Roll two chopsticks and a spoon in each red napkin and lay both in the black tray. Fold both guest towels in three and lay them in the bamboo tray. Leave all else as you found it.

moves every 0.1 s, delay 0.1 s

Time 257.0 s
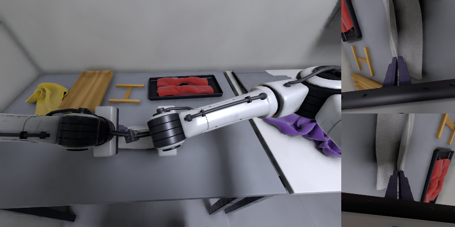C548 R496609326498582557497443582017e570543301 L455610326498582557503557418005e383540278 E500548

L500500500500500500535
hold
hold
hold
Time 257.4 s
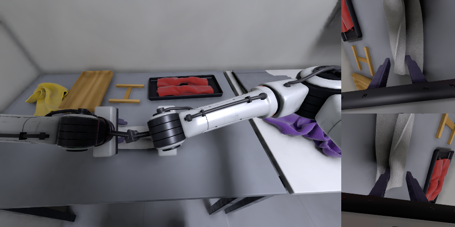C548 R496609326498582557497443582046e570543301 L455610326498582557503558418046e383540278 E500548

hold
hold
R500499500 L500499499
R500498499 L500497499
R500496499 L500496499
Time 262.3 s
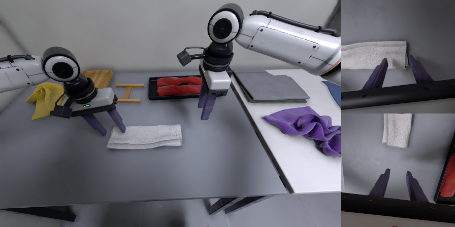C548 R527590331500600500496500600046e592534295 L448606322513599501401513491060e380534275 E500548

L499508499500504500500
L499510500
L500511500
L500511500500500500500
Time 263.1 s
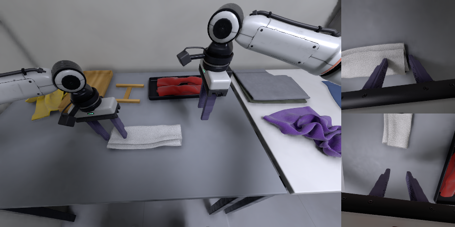C548 R527590331500600500496500600046e592534295 L448614321513599501401513496060e380538275 E500548

L500503500
hold
R500500500
L500501500
hold
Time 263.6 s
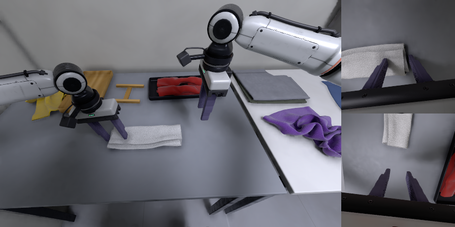C548 R527590331500600500496500600046e592534295 L448615321513599501401513496060e380537275 E500548

hold
L500502500
L500502500500500500497
L500502500500500499500
L500502500500500498500
L500502500500500497497
L499502500500500496500
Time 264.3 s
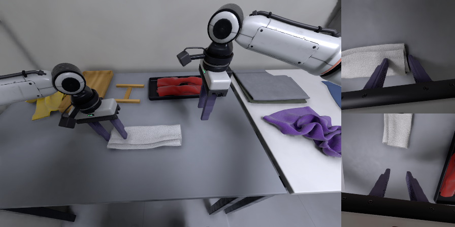C548 R527590331500600500496500600046e592534295 L448615322515599501401515497057e380538275 E500548

L499502500500500495497
L499502500500500495500
L501503500500500494497
L501503500500500495500
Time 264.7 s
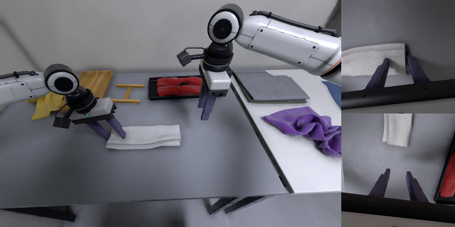C548 R527590331500600500496500600046e592534295 L448615322521598501402521497052e377539272 E500548

L502504500500500497497
hold
L502504500500500499497
hold
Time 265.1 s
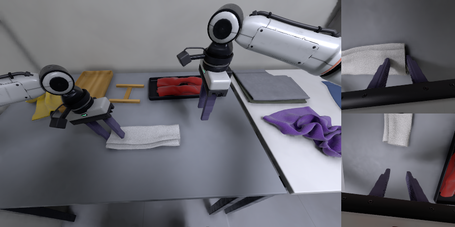C548 R527590331500600500496500600046e592534295 L447614322525597501403525497047e376539270 E500548

L503503500500500499497
hold
L502503499500500499497
hold
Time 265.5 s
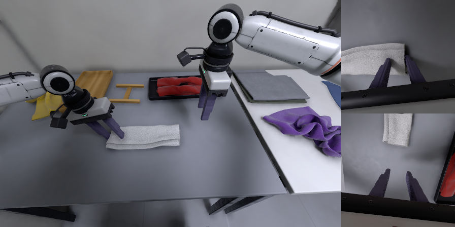C548 R527590331500600500496500600046e592534295 L448615322525597501403525496039e376539270 E500548

L501503499500500499497
hold
L501503500500500499497
hold
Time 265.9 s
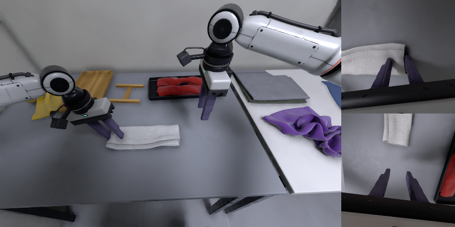C548 R527590331500600500496500600046e592534295 L448615322525597501403525496033e376539270 E500548

L500502500500500500497
hold
L500502500500500500497
hold
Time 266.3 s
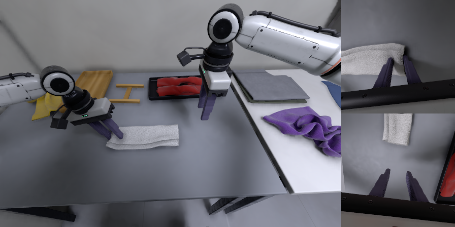C548 R527590331500600500496500600046e592534295 L448615321525597501403525496030e376539270 E500548

L500502500500500500497
hold
L500501500500500500497
hold
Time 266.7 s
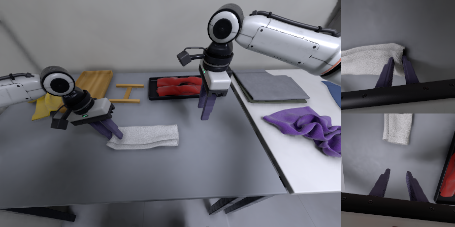C548 R527590331500600500496500600046e592534295 L448615322525597501403525496025e376539270 E500548

L499502500500500500497
hold
L499501500500500500497
hold
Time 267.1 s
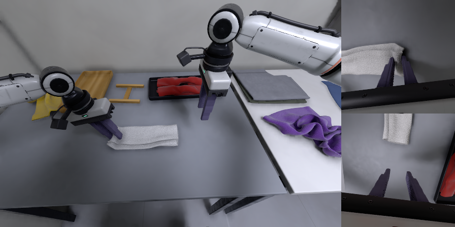C548 R527590331500600500496500600046e592534295 L448615322526597501404526496020e376539270 E500548

L499502500500500501497
hold
hold
hold
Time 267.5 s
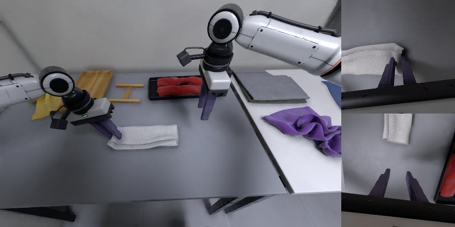C548 R527590331500600500496500600046e592534295 L448615322526597501403526496017e376539270 E500548

hold
L500500499
L500498499
L501494500500500500497
L502490501
L502485501
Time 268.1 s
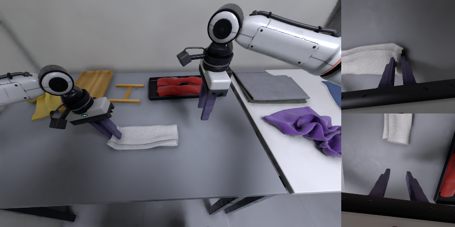C548 R527590331500600500496500600046e592534295 L448613321526597501403526496016e376539270 E500548

L503481501
L504479501499500500497
L505477501
L505476501500500500497
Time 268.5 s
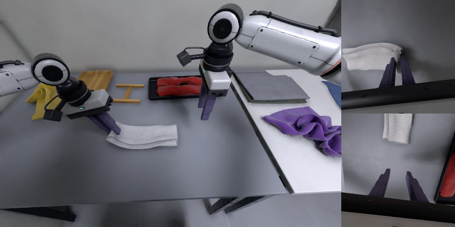C548 R527590331500600500496500600046e592534295 L449606322526597501403526496014e376537271 E500548

L505477501
L505479501e504488504
Re500498500 L504481501e503489503
L504486501
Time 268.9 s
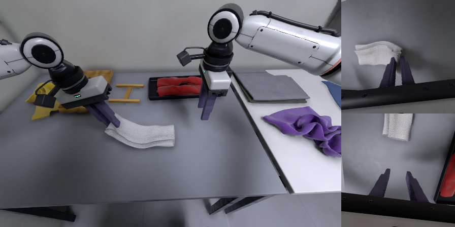C548 R527590331500600500496500600046e592534295 L451595322526597501403526496013e378532272 E500548

L502492500
L501497500
hold
hold
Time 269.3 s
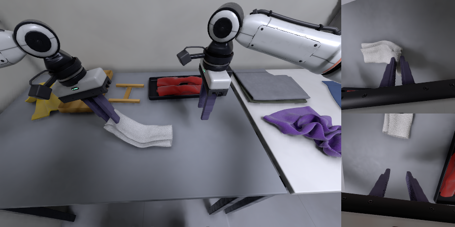C548 R527589331500600500496500600046e592533295 L453591322526597501403526496013e378530273 E500548

hold
L501497500
L502494500
L505488501500499501500
L507482501499498502500
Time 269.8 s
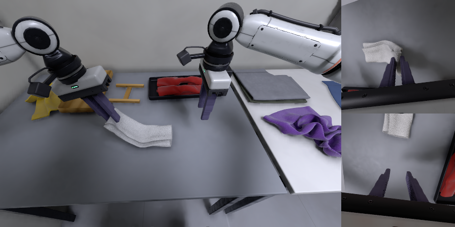C548 R527589331500600500496500600046e592533295 L453589322526597501403526496013e379530273 E500548

L509477501499497502500
L511475501499497501500
L511474501499497501500
L511474501499497502500
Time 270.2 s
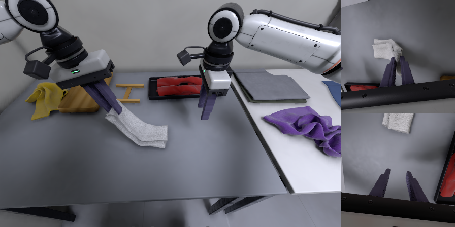C548 R527589331500600500496500600046e592533295 L458578323523597501403523491013e384525278 E500548

L510474502500498502500e512483508
L508475502500498501500
L506475503
L505476505
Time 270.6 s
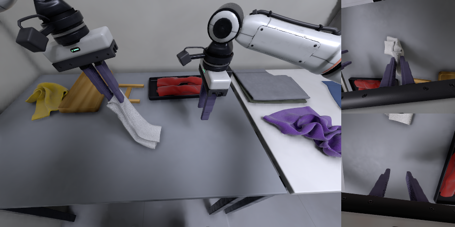C548 R527590331500600500496500600046e592533295 L462566324521598501403521488013e388519281 E500548

L504477506500499501500
L502478506500498501500
L499479507501495501500
L496482510503493501500
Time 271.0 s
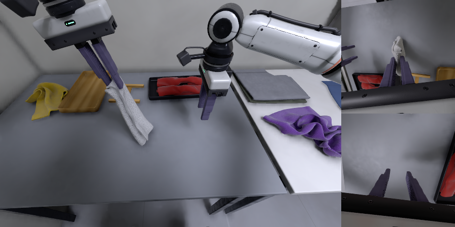C548 R527590331500600500496500600046e592533295 L463557327520598502403520485013e392514283 E500548

L493484512504491502500
L491486513504489502500e501488496
L490487513504489502500
L491489511503490502500
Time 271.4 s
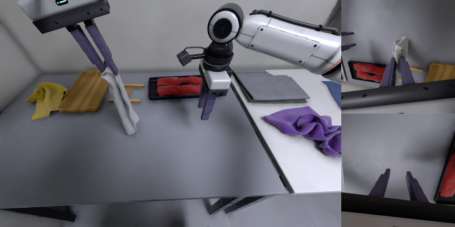C548 R527590331500600500496500600046e592533295 L459551332517598510406519473013e393511282 E500548

L494493507502493502500
L497495504502496501500
L498498502501498501500
L499499501
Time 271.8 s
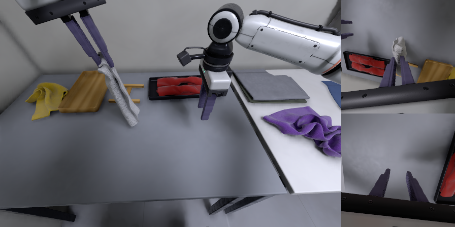C548 R527590331500600500496500600046e592533295 L457548334514598514408518465013e393508281 E500548

hold
hold
hold
hold
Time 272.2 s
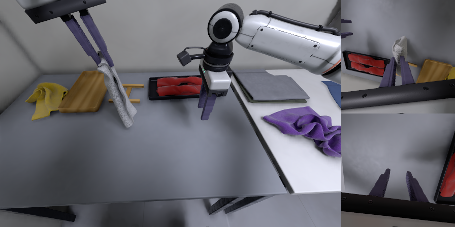C548 R527590331500600500496500600046e592533295 L457548335513598514408517465013e393508281 E500548

hold
hold
hold
hold
